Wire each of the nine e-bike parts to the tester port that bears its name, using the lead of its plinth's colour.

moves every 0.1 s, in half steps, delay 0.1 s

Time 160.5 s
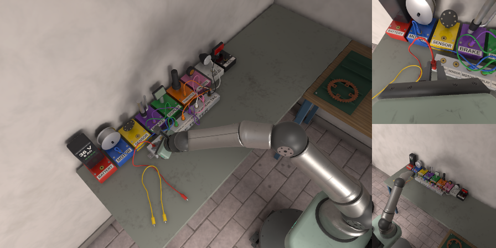C560 R447753371435570528539500592012e560666331

R485522540516506534500
R488526532514504533500e438548423
R490524521514504529500e451550445
R495516511510502517500e470536467
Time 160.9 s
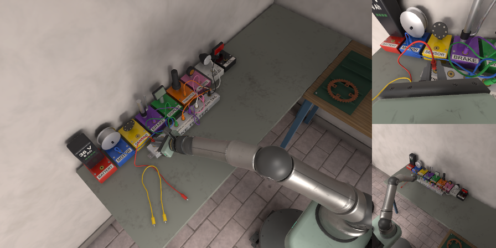C560 R444758379421549537542500591012e549672316

R498510502
R498504500500500502500
hold
hold
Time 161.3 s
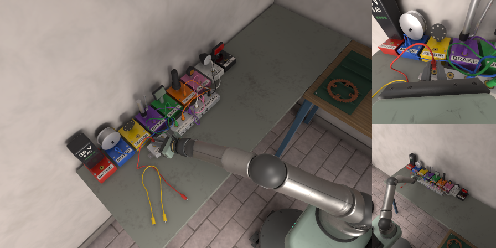C560 R444760380419544538543500590012e545677312

hold
hold
hold
R502508500
